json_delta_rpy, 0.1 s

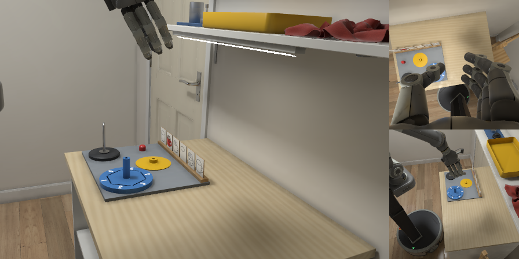R 404 -363 476, 32 -34 -88, -73 -68 0, 41, tips 0 -33 176, 30 31 178, 0 31 178, -30 30 178. Base. Camera -375 -924 541, 84 46 -29, 50 -87 5

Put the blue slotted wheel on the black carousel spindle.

{"base": {"forward": 0.0, "left": 0.0, "turn_left": 1.3}}
